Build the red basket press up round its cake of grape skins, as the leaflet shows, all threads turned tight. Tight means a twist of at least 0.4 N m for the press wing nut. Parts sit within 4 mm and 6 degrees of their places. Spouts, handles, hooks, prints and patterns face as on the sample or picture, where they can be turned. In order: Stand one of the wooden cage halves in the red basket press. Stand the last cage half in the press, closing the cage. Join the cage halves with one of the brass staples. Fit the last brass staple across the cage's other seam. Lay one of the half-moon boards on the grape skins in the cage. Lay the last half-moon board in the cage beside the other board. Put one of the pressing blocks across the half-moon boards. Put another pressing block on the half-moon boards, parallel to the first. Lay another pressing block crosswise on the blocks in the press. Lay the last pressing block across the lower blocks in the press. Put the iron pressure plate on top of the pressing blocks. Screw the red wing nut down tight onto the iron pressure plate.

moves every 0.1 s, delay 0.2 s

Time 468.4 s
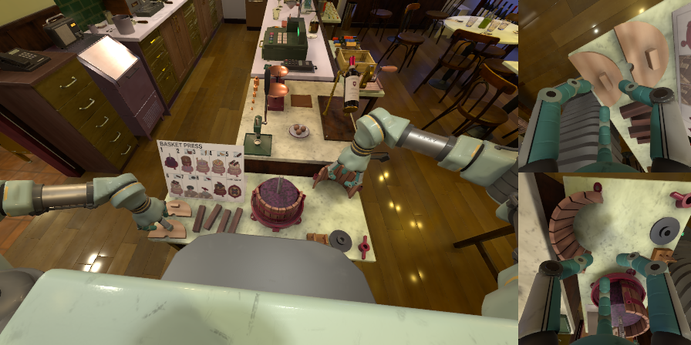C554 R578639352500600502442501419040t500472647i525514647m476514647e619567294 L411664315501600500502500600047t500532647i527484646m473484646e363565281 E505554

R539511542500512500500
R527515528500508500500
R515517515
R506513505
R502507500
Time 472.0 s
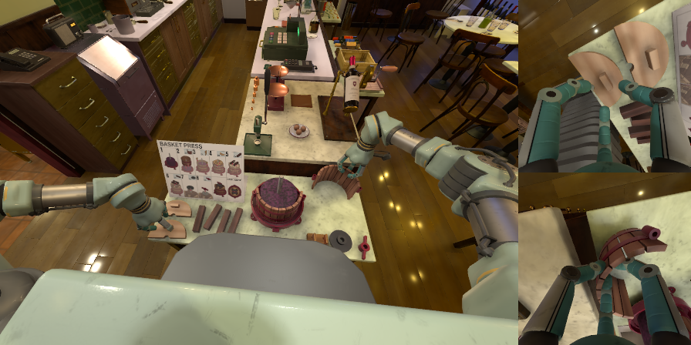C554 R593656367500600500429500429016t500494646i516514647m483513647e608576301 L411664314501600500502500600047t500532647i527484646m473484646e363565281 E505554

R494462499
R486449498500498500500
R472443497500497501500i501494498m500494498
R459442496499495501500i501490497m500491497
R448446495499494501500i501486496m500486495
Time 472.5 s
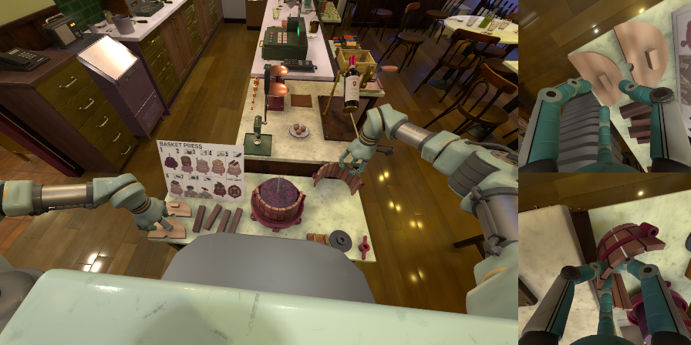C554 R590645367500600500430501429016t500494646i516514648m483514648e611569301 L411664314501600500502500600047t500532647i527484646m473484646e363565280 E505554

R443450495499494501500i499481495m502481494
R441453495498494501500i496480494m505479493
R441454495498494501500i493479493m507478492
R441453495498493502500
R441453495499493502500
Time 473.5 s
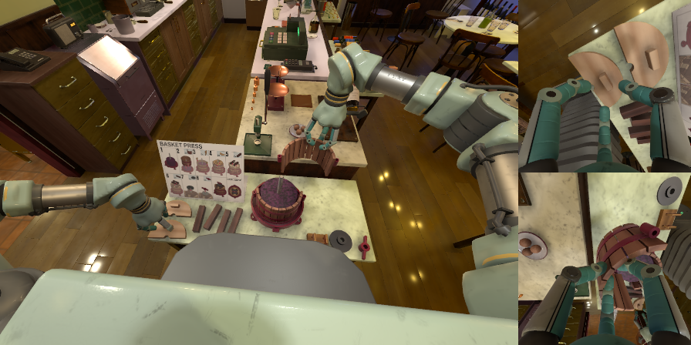C554 R545608365499600498443497418016t500497645i516516646m484517646e593548315 L411664314501600500502500600047t500532647i527484646m473484646e363565280 E505554

R469538497499497502500
R486560498
R496568498
R500565499
R500557498
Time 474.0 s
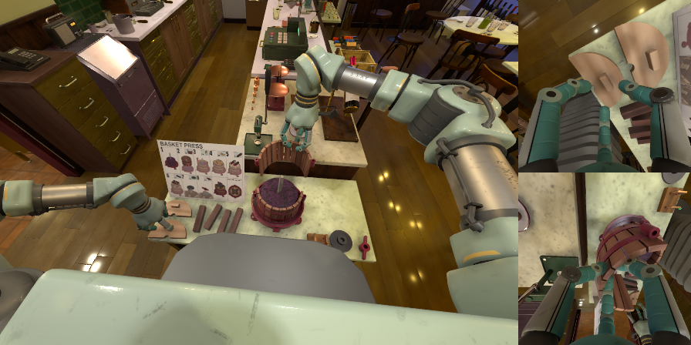C554 R530618364498600496448495415016t500497645i516516646m484517646e583557319 L411665314501600500502500600047t500532647i527484646m473484646e364565281 E505554

R500542498501500500500
R500529498
hold
R501505499
hold
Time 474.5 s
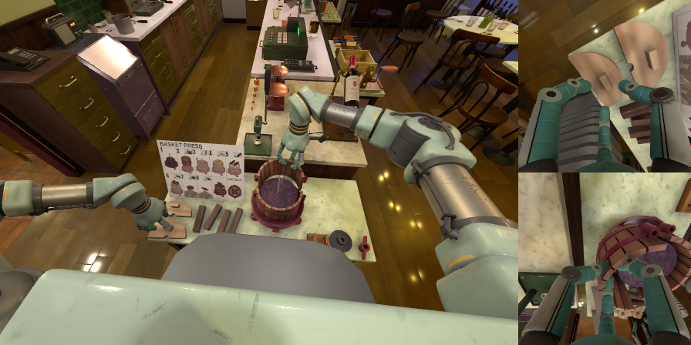C554 R529638364498600496448496415016t500497645i516516646m484517646e581568317 L411665314501600500502500600047t500532647i527484646m473484646e364565280 E505554

hold
hold
R501498499498500502500
R501498499497500504500
R502499500496501505500
R502499500496501505500
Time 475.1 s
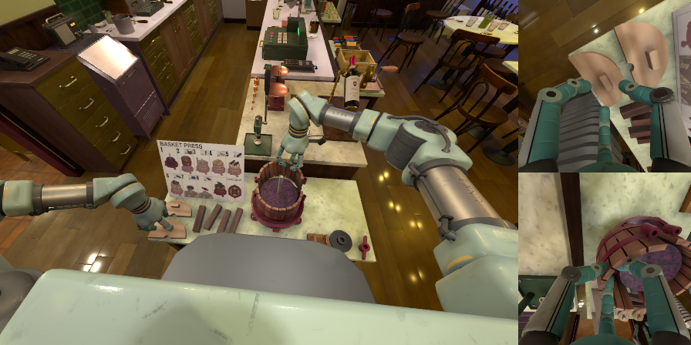C554 R529639364498600495448495415016t500497645i516516646m484517646e581569317 L411665314501600500502500600047t500532647i527484646m473484646e364565280 E505554

R502499500496501505500
R502498499496501505500
hold
hold
hold
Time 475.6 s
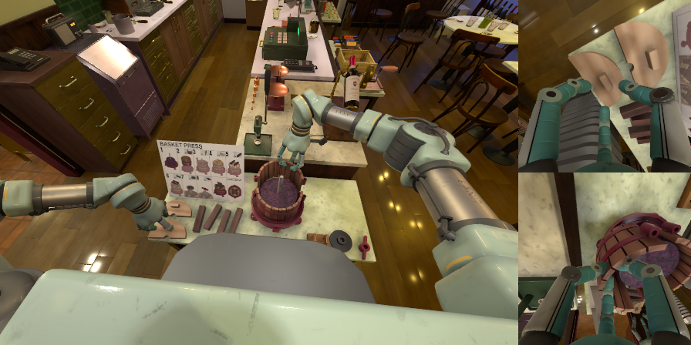C554 R529640364491599490448487416016t500497645i516516646m484517646e581570317 L411665314501600500502500600047t500532647i527484646m473484646e364565280 E505554

hold
R500499494
R500500490
R499501485499500499500
R499502483499500498500
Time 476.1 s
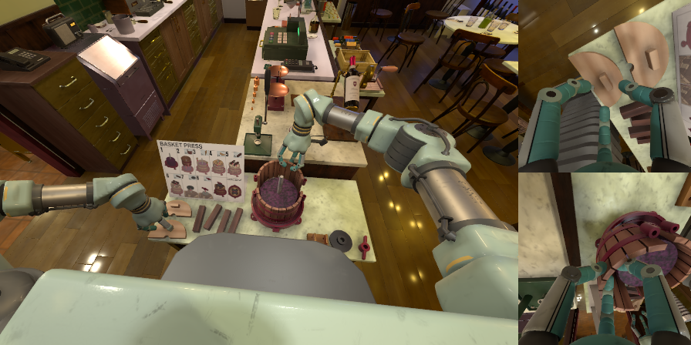C554 R529640362490599489447486416016t500497645i516516646m484516646e582571317 L411665314501600500502500600047t500532647i527484646m473484646e364565280 E505554

R498504483
R498506486
R499506490500500499500
R500506493
R500504494
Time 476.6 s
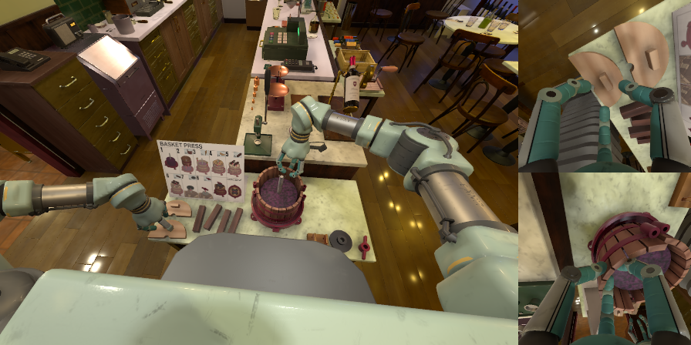C554 R529642357493599489447487416016t500497645i516516646m484516646e583572316 L411665314501600500502500600047t500532647i527484646m473484646e364565281 E505554

R500502494
R500501496
R500500497
R499500498
R499499499499500502500
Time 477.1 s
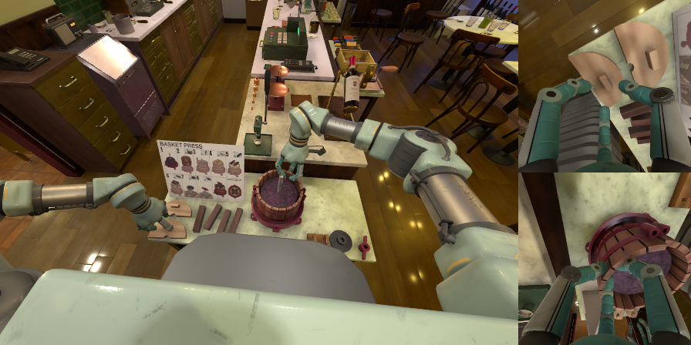C554 R528645356494599489447487416016t500497645i516516646m484516646e584574315 L411664314501600500502500600047t500532647i527484646m473484646e364565280 E505554

R500500499
R502501499500500503500
R503501499500500503500
R504501499
hold
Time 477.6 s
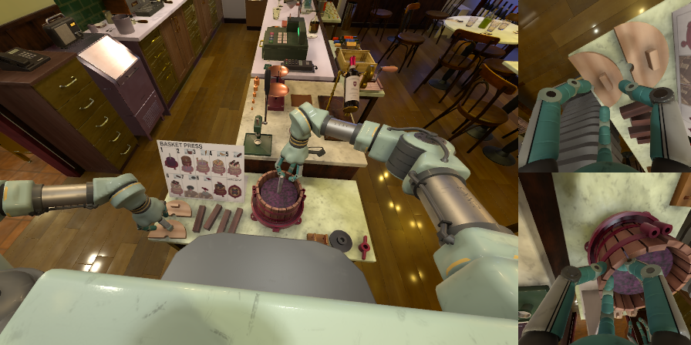C554 R528646356492599489447486416016t500497645i516516646m484516646e584575315 L411665314501600500502500600047t500532647i527484646m473484646e364565280 E505554

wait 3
Rt500513492i500496500m500496500
Rt500499500i499500500m501500500
R501497498t500498500i501500500m499500500
R501495498t500497500i503500499m497500499
R502488498501500500500t500497500i504501500m496501500
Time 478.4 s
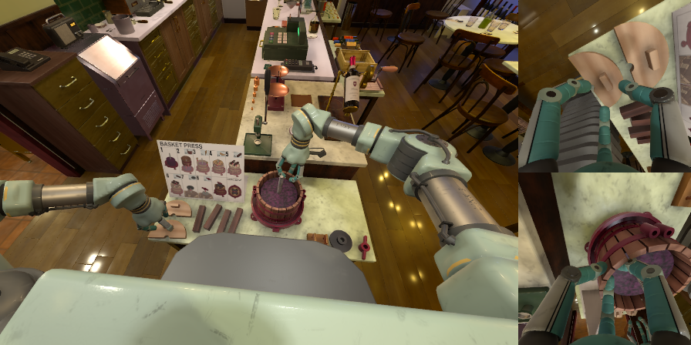C554 R529646356491599489447485416019t500495645i516518647m484518647e585575314 L411665314501600500502500600047t500532647i527484646m473484646e364565281 E505554

R505480497501497500500t500488500i509502500m491502500
R520475492502487501500t500478501i514503500m486503500
R537476485503475502500t500482501i514502499m488500500
R554485479505463502500i508499500m495498500
R562495475506456502500i500497500m501496500
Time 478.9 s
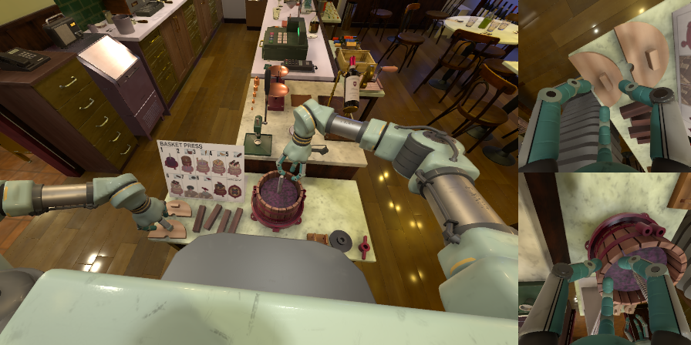C554 R534640354491599490457487411047t500475646i529520646m471520647e591570313 L411665314501600500502500600047t500532647i527484646m473484646e364565281 E505554

R563503471506453502500i495495500m505496500
R558506469505452502500i493495500m505496500
R548508464505451501500
R537508460505450501500
R523508455505450501500
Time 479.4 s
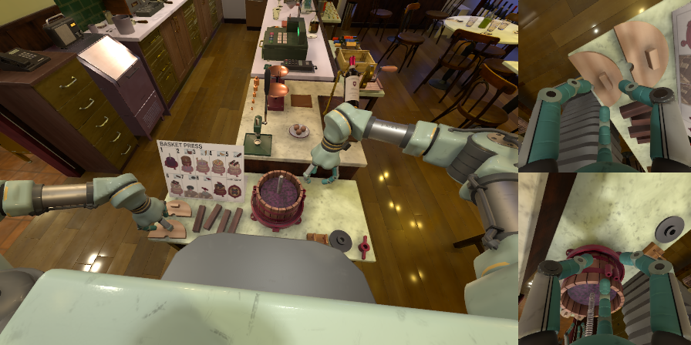C554 R555640345494600493512494401043t500472646i527515646m474515647e611565301 L411664315501600500502500600047t500532647i527484646m473484646e363565281 E505554

R510508450504450500500
R495509444504450500500
R484509440504451499500
R476510437503451499500
R472513437503453499500
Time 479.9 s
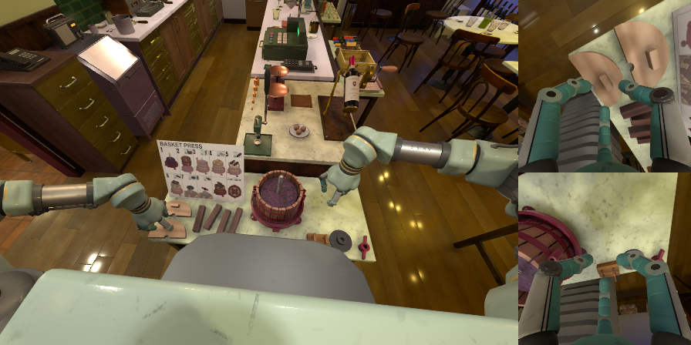C553 R561643326497600497573500432040t500472646i525514646m475514647e620563293 L411664315501600500502500600047t500532647i527484646m473484646e363565281 E505554

R473520444502459499500
R478527453502467499500
R486529470501478500500
R493525483
R498517493
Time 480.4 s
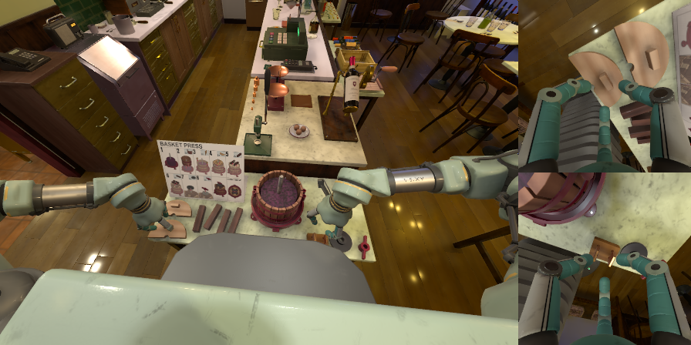C553 R551652303500600500599500487040t500472646i525514646m475514647e616568297 L411665315501600500502500600047t500532647i527484646m473484646e364565281 E505554

hold
hold
hold
hold
R500504500t500503500i497498500m503498500
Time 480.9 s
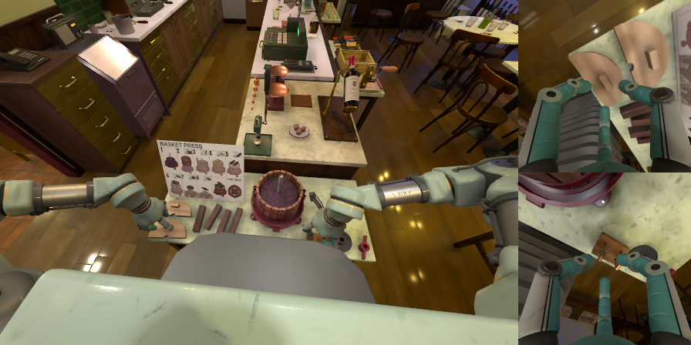C553 R550657302500600500600500490040t500472646i525514646m475514647e615571297 L411664315501600500502500600047t500532647i527484646m473484646e364565281 E505554

R500511499t500504500i496498500m504498500
R499519499t500504500i496498500m504498500
R500523499t500504500i496498500m504498500
R500522499t500504500i496498500m504497500
R500518499t500504500i496498500m504497500
Rt500504500i496498500m504497500
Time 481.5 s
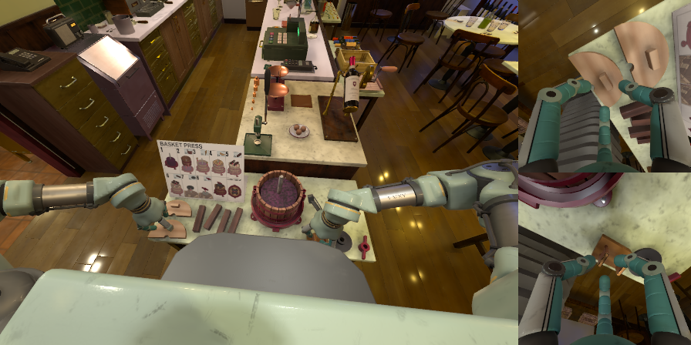C553 R550664302500600500600500490028t500478646i519511646m481511647e614576296 L411665315501600500502500600047t500532647i527484646m473484646e364565281 E505554

R501505499t500504500i496498500m504498500
R501501499t500504500i496497500m505498500
Rt500504500i496497500m505498500
Rt500504500i496497500m505497500
Rt500504500i496498500m505497500
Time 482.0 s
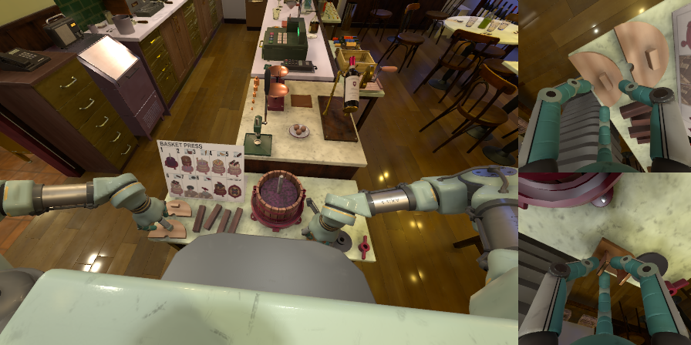C553 R550667302500600500600500490017t500483646i515508647m486508647e613578296 L411665315501600500502500600047t500532647i527484646m473484646e364565281 E505554

Rt500500501i495498500m505497500
Rt500499500i499500500m505496500
Rt500504498i495497497m505496497
Rt500511495i489493493m512493492
Rt500516492i483490488m518490486
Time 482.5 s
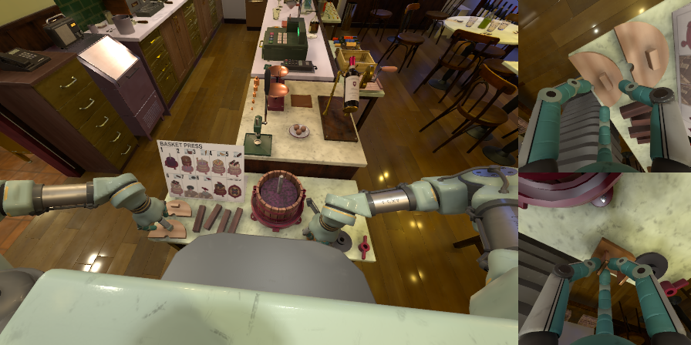C553 R550667302500600500600500490010t500484647i511507647m490506648e613578296 L411665315501600500502500600047t500532647i527484646m473484646e364565281 E505554

Rt500516492i484490489m517489487
R500495499
R500489499m515488489
R501483500t500515492
R501478500i486490491
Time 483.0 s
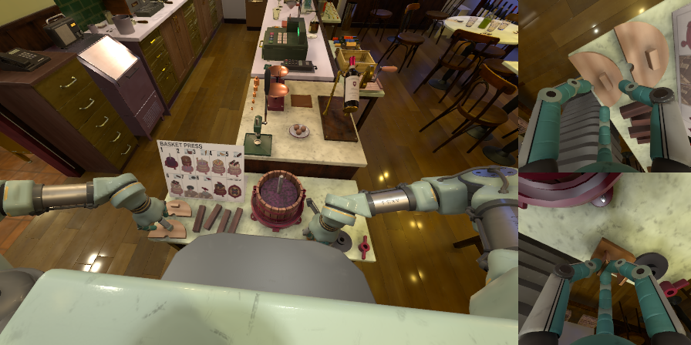C553 R549666302499600500600501490003t500487646i507505645m494505645e613577296 L411665315501600500502500600047t500532647i527484646m473484646e364565281 E505554

R503472506
R506465516
R509460528
R512457538i485490489m516489488
R509455545
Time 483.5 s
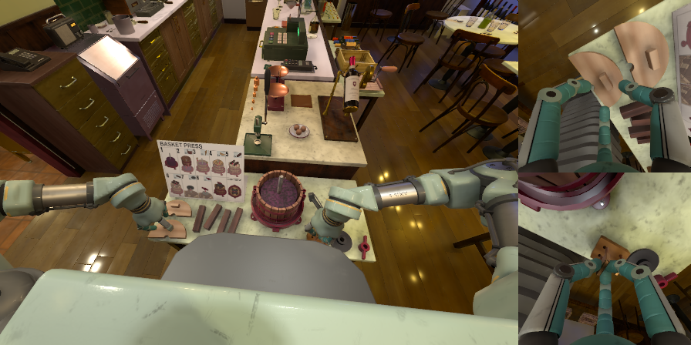C553 R550657305499600500600501490003t500487646i507505645m494505646e616569297 L411664315501600500502500600047t500532647i527484646m473484646e364565281 E505554

R503454548
R493454547500500501500
R482455544
R475460540
R473467535
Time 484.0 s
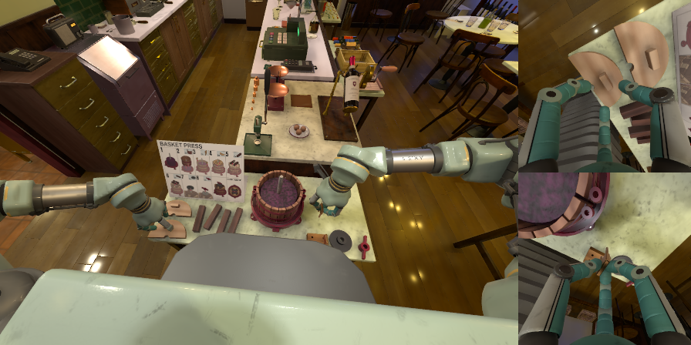C554 R552639323499600500600501490003t500487646i506505645m494505646e614556301 L411664315501600500502500600047t500532647i527484646m473484646e363565281 E505554

R477479526
R485492517
R492501508
hold
R500502500
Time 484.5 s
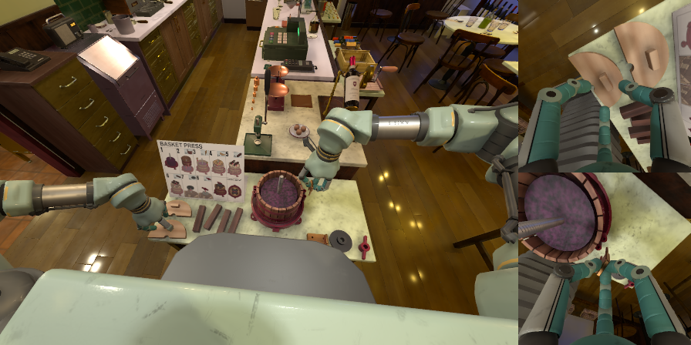C554 R543630335499600500600501490003t500487646i506505645m494505646e606551308 L411665315501600500502500600047t500532647i527484646m473484646e364565281 E505554

hold
hold
hold
R500499499500500502500
R500499499501500503500
R500499499502500504500
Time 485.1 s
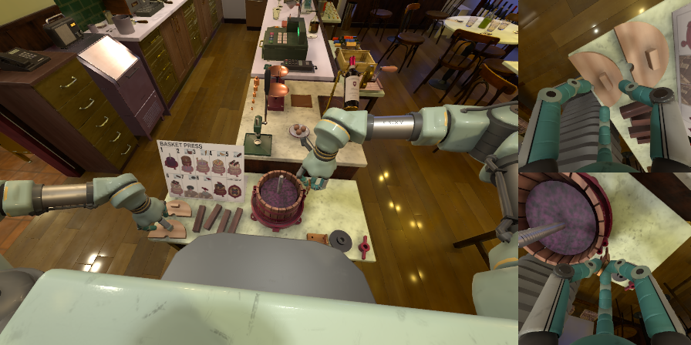C554 R542631336499600500600501490003t500487646i506505645m494505646e605552308 L411665315501600500502500600047t500532647i527484646m473484646e364565281 E505554

R500499499
R499500500502502502500
R498502500501504501500
R498504500500504501500
R499505499500503501500
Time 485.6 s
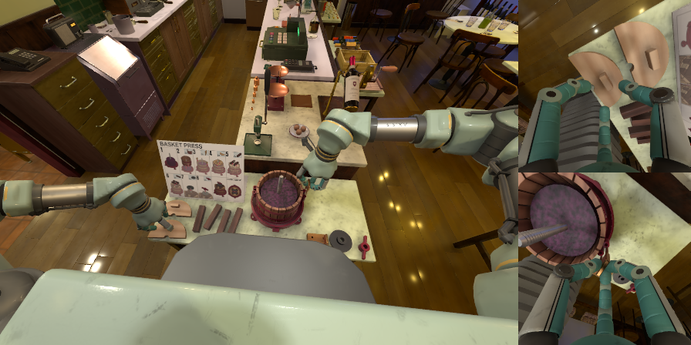C554 R542631336495600502599505490003t500487646i506505645m494505646e607553307 L411664315501600500502500600047t500532647i527484646m473484646e363565281 E505554

R500506499
R501506499
R501507499
R501508499
R501510498
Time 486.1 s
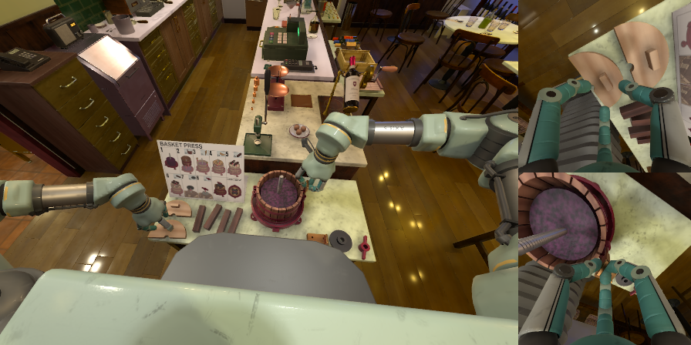C554 R541634336494600502599506486003t500487646i506505645m494505646e607556307 L411665315501600500502500600047t500532647i527484646m473484646e364565281 E505554

R501512499
R501512499
R500511499
R500508499
R500505499
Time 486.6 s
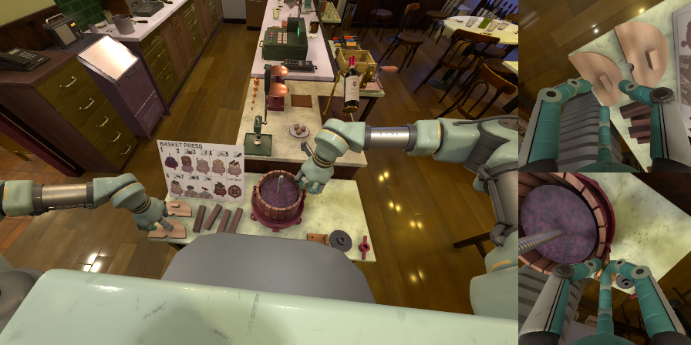C554 R541639336494600502599506486003t500487646i506505645m494505645e606559307 L411665315501600500502500600047t500532647i527484646m473484646e364565281 E505554

hold
hold
hold
Ri486490490
R501498499t500508495i493494494m508494493
R501497499t500495499i507502500m493502499
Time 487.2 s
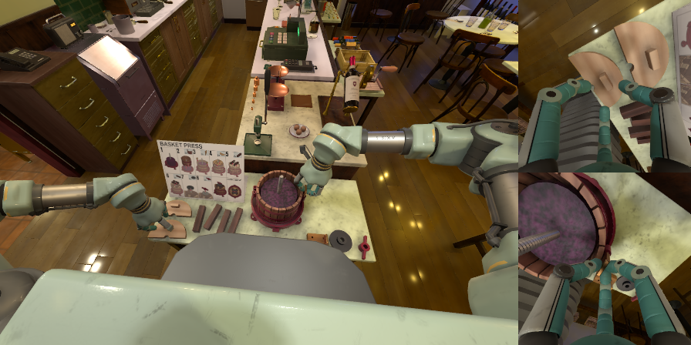C554 R541641336494600502599506486003t500487646i506505645m494505645e606560307 L411665315501600500502500600047t500532647i527484646m473484646e364565281 E505554

R501495499t500486501i517508502m483508501
R501489498t500485501i518509502m481509502
R502483496t500488501i515508502
R507481486500499499500t500495500i506503501m494503501
R514485474t500499500
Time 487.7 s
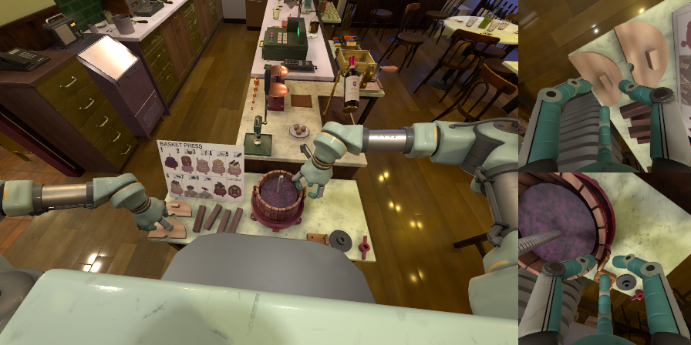C554 R541638336494600502599506486038t500472647i523513646m477513646e606558307 L411665315501600500502500600047t500532647i527484646m473484646e364565281 E505554

R521498461499499498500
R525511454499499498500
R527522449499498498500
R527527448499498498500
R527529448499498498500
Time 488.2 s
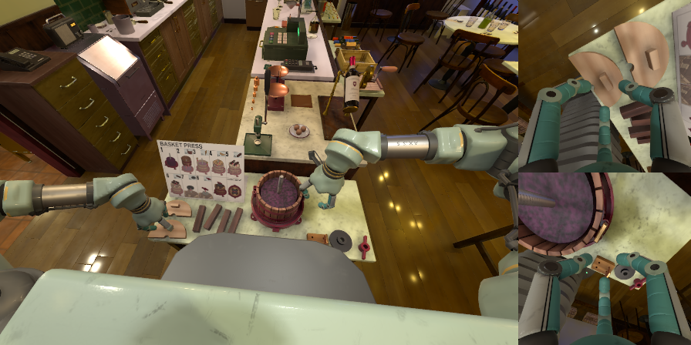C553 R549638322497600501599504488041t500471647i525514647m475514647e615558300 L411664315501600500502500600047t500532647i527484646m473484646e364565281 E505554

R525530450499498498500
R522531456499498498500
R518531465
R512528477
R506522488
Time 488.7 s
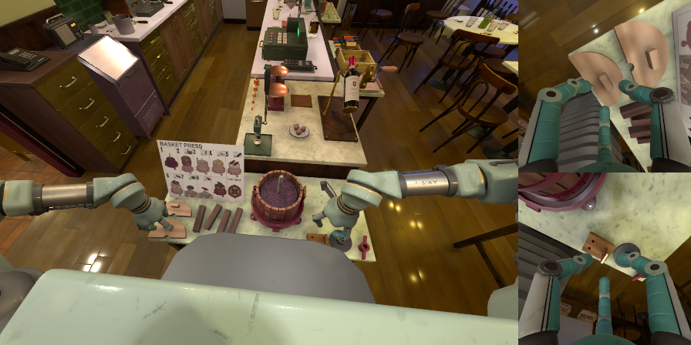C553 R558651304499600500600501490041t500471647i525514647m475514647e623565290 L411664315501600500502500600047t500532647i527484646m473484646e363565281 E505554

R502514495
hold
hold
hold
hold
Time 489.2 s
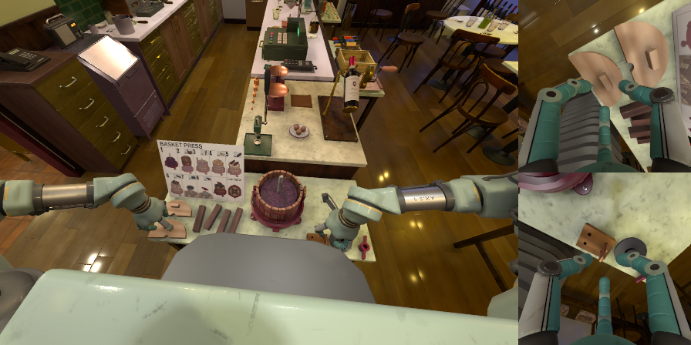C553 R560657301499600500600501491041t500471647i525514647m475514647e623569288 L411665315501600500502500600047t500532647i527484646m473484646e364565281 E505554

R501505499t500505500i495497500m505497500
R500511499
R500519499t500505500i495497500m505497500
R500523500500500499500t500505500i495497500m505497500
R501522500t500505500i495497500m505497500
R501518499t500505500i495497500m505497500
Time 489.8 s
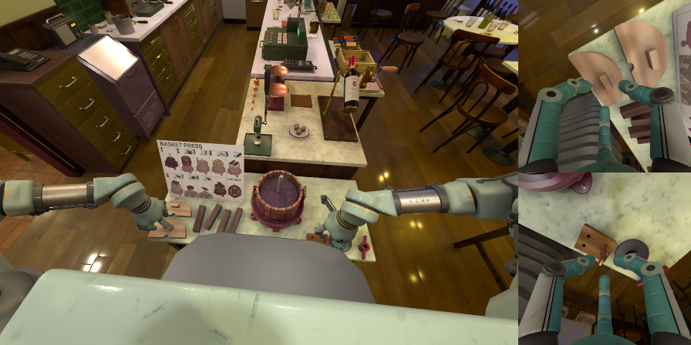C553 R560662301500600500600500491029t500477647i519511647m481511647e622573289 L411664315501600500502500600047t500532647i527484646m473484646e364565281 E505554

Rt500505500i494497500m505497500
Rt500505500i494497500m505497500
R500501499t500505500i494497500m505497500
Rt500505500i494497499m505497499
Rt500501500i494496499m506497499
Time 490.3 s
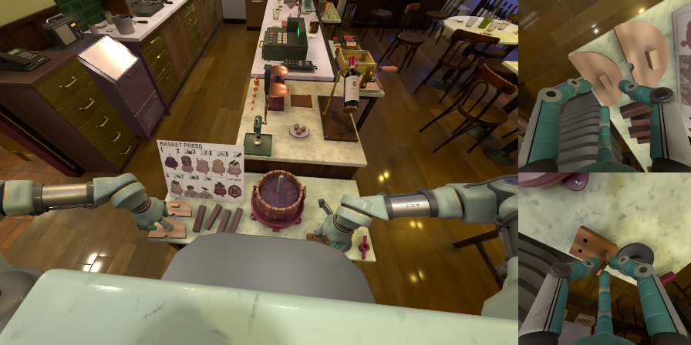C553 R560667301500600500600500491012t500485647i512507647m488507647e621576289 L411664315501600500502500600047t500532647i527484646m473484646e364565281 E505554

Ri494496499m501500499
Ri494496499
Rt500506497i495497496m505497497
Rt500512495i488492491m512492493
Rt500517492i482489486m519489488
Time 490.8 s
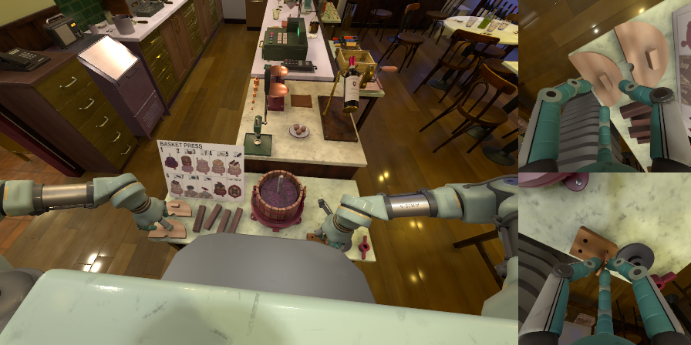C553 R560667301500600500600500490008t500485647i508505648m490506646e621576289 L411664315501600500502500600047t500532647i527484646m473484646e364565281 E505554

Rt500517491i481488486m518489488
Ri482488487m516489489
R501495499
R501489499
R501482499
